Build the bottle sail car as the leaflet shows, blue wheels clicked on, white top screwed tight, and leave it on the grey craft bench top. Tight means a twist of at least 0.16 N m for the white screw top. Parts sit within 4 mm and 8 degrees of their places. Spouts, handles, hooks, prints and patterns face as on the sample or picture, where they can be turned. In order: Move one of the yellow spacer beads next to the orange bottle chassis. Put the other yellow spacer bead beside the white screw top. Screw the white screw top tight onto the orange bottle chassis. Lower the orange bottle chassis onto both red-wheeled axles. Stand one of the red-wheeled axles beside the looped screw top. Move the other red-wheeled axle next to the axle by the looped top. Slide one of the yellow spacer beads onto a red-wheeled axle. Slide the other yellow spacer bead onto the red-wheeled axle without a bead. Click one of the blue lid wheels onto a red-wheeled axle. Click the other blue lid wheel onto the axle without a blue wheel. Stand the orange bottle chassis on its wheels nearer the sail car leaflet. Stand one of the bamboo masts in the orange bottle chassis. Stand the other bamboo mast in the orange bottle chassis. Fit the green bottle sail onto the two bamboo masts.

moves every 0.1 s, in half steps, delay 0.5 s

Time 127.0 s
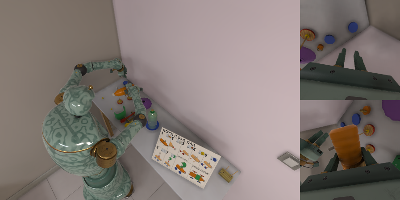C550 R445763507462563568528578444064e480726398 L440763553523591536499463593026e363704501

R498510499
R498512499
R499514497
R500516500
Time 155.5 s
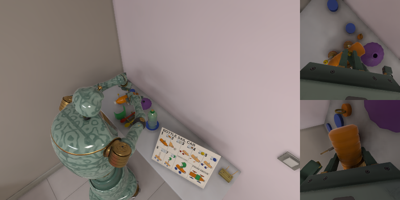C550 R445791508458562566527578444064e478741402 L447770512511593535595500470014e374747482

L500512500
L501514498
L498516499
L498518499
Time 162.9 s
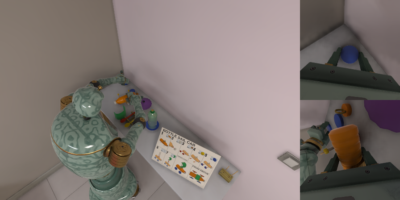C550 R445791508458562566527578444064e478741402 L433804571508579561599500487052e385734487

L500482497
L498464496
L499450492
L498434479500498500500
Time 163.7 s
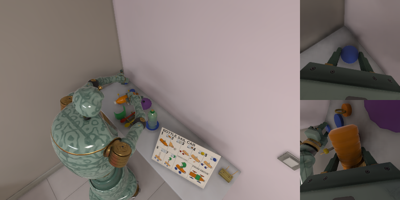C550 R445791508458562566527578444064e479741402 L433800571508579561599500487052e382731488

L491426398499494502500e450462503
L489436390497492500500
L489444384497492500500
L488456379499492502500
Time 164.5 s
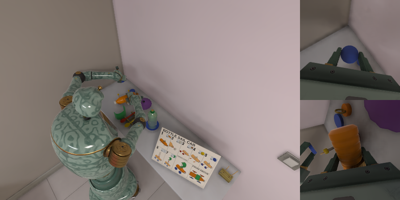C550 R445791508458562566527578444064e479741402 L430768542505578562600499493052e358715493

L490528403499492502500
L493534435499494502500
L493532465499496502500
L494524491
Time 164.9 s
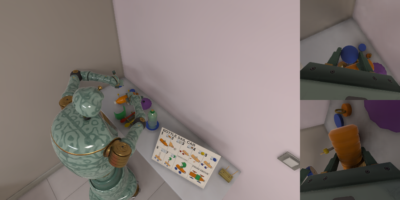C550 R445791508458562566527578444064e479741402 L428761517502578562600499499052e356712493

L498516503
hold
L499502502
hold
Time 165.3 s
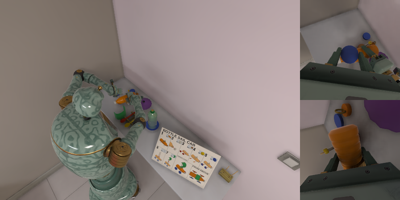C550 R445791508458562566527578444064e479741402 L426766497498578562600499503052e362712493

hold
hold
L500500507
L500500517
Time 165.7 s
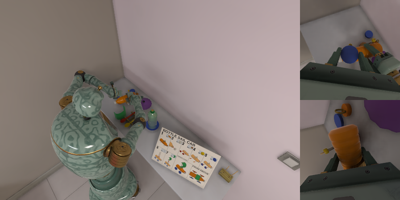C550 R445791508458562566528578444064e479741402 L425769496497579562600500504052e363714493

L499500532
L499502539
L499504534
L499506524
L499508512
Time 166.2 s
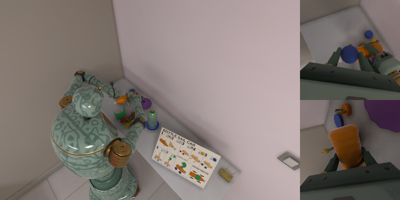C550 R445791508458562566527578444064e479741402 L425769497497579562600500504052e362714493

L499510504
L500512500
L500512497
L500510497
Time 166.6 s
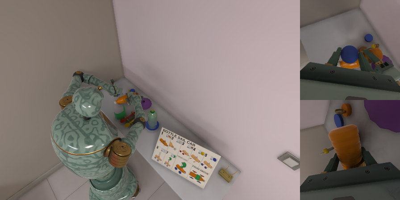C550 R445791508458562566527578444064e479741402 L425770504497579561600500504052e359715493

L500508497
hold
L500502500
hold
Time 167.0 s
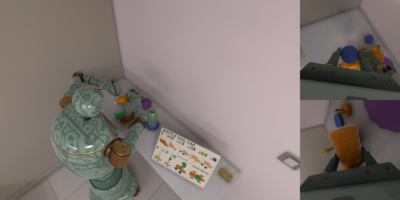C550 R445791508458562566527578444064e479741402 L425772506497579562600500504052e358716493

hold
L498498499500498500511
hold
hold
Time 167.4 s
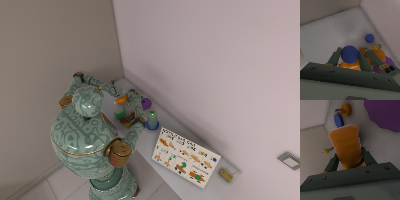C550 R445791508457562566527578444064e479741402 L425774506497579562600500504052e359717492

hold
hold
L500494500
L500486500
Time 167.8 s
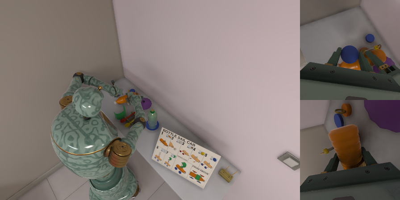C550 R445791508458562566528578444064e479741402 L425774506497579562600500505052e359717492

L500478500
L501474498
L500478500
L500488500
L500496500
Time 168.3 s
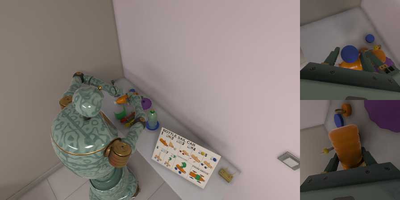C550 R445791508458562566528578444064e479741402 L425774506497579562600500505063e359717492

hold
L500498500500500500461
hold
hold
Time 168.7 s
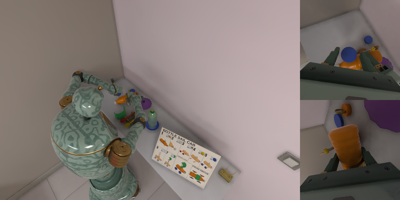C550 R445791508458562566528578444064e479741402 L425769506497579562600500505063e358715493

hold
L500500500
L500504500
L500510500
L500518497
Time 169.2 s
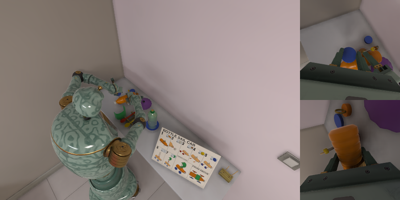C550 R445791508458562566528578444064e479741402 L425769506497579562600500505025e358714493

L500522497
L500522500
L498528499
L497536500
L497540500
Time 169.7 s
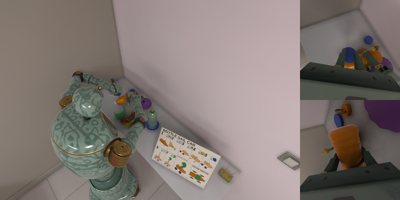C550 R445791508458562566528578444064e479741402 L425770506497579562600500505024e358715493

L497542500
hold
L496532502
L496522502
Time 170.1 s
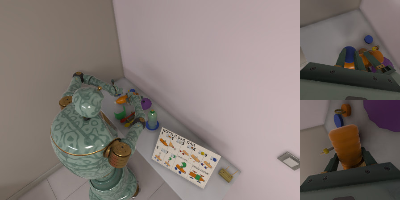C550 R445791507458562566527578443064e478740402 L425772506497578563600499505024e359716493

L497512500
L497504500
L499502502
hold
